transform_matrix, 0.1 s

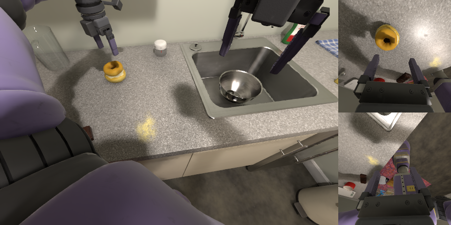R 323 56 269, 0 0 -100, 0 -100 0, 68. L 331 476 143, 1 0 -100, 0 -100 0, 68. Camera 100 47 381, 47 34 -82, 59 -81 0
right matrix: 1.000 0.000 -0.003 0.323 0.000 -1.000 -0.001 0.056 -0.003 0.001 -1.000 0.269; gripper: 0.068
left matrix: 1.000 0.004 0.008 0.331 0.004 -1.000 -0.002 0.476 0.008 0.002 -1.000 0.143; gripper: 0.068

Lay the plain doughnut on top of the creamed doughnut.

right matrix: 1.000 0.000 -0.001 0.323 0.000 -1.000 0.000 0.056 -0.001 0.000 -1.000 0.269
left matrix: 1.000 0.004 0.004 0.323 0.004 -1.000 -0.004 0.465 0.004 0.004 -1.000 0.164
